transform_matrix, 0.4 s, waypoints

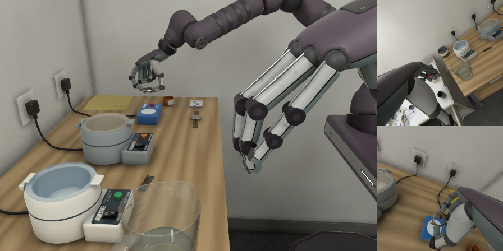R 797 -177 930, 6 24 -97, 97 -24 0, 19, tips 15 17 122, 15 66 123, 7 36 71, -9 34 62, -22 34 56. L 489 534 1118, 0 0 -100, -100 0 0, 114, tips 15 24 137, 21 -109 141, 4 -109 141, -13 -110 136, -28 -111 118. Camera 598 791 1259, 6 -91 -42, -100 -6 0
right matrix: 0.229 0.971 0.060 0.797 0.943 -0.237 0.235 -0.177 0.243 0.003 -0.970 0.930; gripper: 0.019; thumb: 0.015 0.017 0.122; index: 0.015 0.066 0.123; middle: 0.007 0.036 0.071; ring: -0.009 0.034 0.062; little: -0.022 0.034 0.056
left matrix: 0.000 -1.000 -0.001 0.489 -1.000 0.000 -0.002 0.534 0.002 0.001 -1.000 1.118; gripper: 0.114; thumb: 0.015 0.024 0.137; index: 0.021 -0.109 0.141; middle: 0.004 -0.109 0.141; ring: -0.013 -0.110 0.136; little: -0.028 -0.111 0.118

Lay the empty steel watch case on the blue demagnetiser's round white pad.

right matrix: 0.218 0.974 0.056 0.799 0.946 -0.225 0.235 -0.190 0.241 0.001 -0.971 0.878; gripper: 0.016; thumb: 0.015 0.018 0.121; index: 0.016 0.062 0.121; ring: -0.009 0.034 0.063; little: -0.022 0.033 0.057
left matrix: 0.000 -1.000 -0.001 0.489 -1.000 0.000 -0.001 0.534 0.001 0.001 -1.000 1.118
